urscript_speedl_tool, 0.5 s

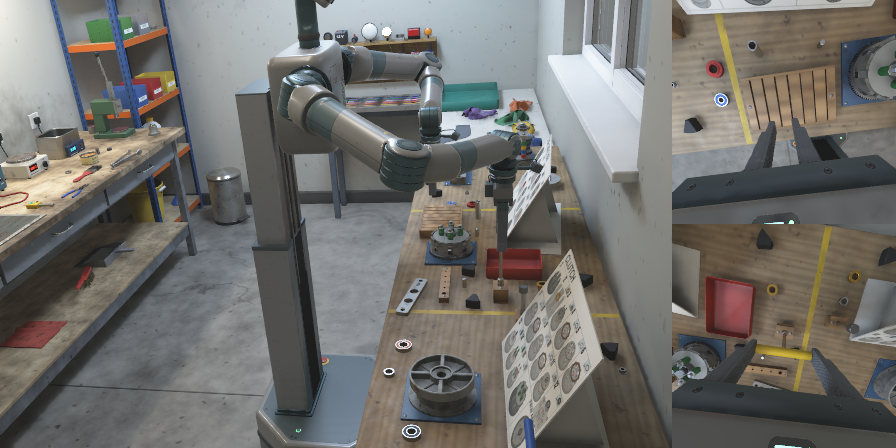R 371 765 1573, -2 100 1, -20 1 -98, 99. L 261 824 2122, 0 100 0, -19 0 -98, 29. Base. Camera 953, -4 40 92, 100 10 0

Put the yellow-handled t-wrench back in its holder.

speedl(in_tool([0.000, 0.001, 0.044, 0.00, 0.00, 0.00]), a=5) # right
rq_move(79) # right
speedl(in_tool([0.000, 0.000, 0.000, 0.00, 0.00, 0.00]), a=5) # left
rq_move(196) # left
set_base([0.000, 0.000, 0.000])
